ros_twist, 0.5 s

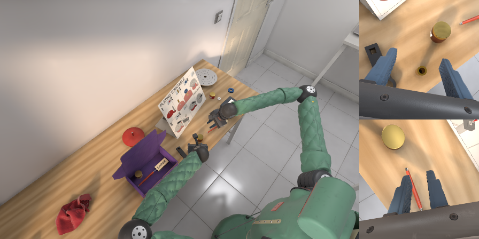R 715 -242 108, 35 16 -92, 92 -26 31, 24. L 687 -59 105, 46 -45 -76, -71 -71 -1, 66. Base. Camera 385 471 1249, 36 -43 -82, -73 -68 4

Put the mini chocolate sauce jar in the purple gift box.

right_twist: {linear: {x: -0.019, y: -0.152, z: -0.013}, angular: {x: -0.07, y: 0.57, z: 0.12}}
right_gripper: {position: 0.024}
left_twist: {linear: {x: 0.011, y: -0.121, z: -0.034}, angular: {x: 0.02, y: 0.03, z: -0.07}}
left_gripper: {position: 0.066}
cmd_vel: {linear: {x: 0.000, y: 0.000}, angular: {z: 0.000}}
